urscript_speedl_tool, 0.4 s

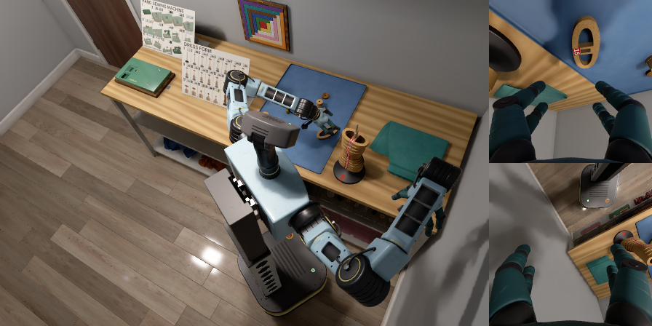R 334 1013 397, 0 100 0, -50 0 87, 112, tips 19 -66 131, 19 66 131, -19 66 131, -19 -66 131. L 183 1378 996, 57 81 16, -27 0 96, 71, tips 19 43 132, 19 -44 131, -19 -44 131, -19 44 131. Base. Camera 1504, -14 85 51, 99 16 0

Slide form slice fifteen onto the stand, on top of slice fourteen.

speedl(in_tool([0.000, 0.000, 0.000, 0.00, 0.00, 0.00]), a=5) # right
rq_move(0) # right
set_thumb([0.000, 0.000, 0.000]) # right
set_index([0.000, 0.000, 0.000]) # right
set_middle([0.000, 0.000, 0.000]) # right
set_ring([0.000, 0.000, 0.000]) # right
speedl(in_tool([0.042, 0.058, 0.073, -0.15, -0.01, -0.21]), a=5) # left
rq_move(92) # left
set_thumb([0.000, 0.000, 0.000]) # left
set_index([0.000, 0.000, 0.000]) # left
set_middle([0.000, 0.000, 0.000]) # left
set_ring([0.000, 0.000, 0.000]) # left
set_base([0.000, 0.000, 0.000])
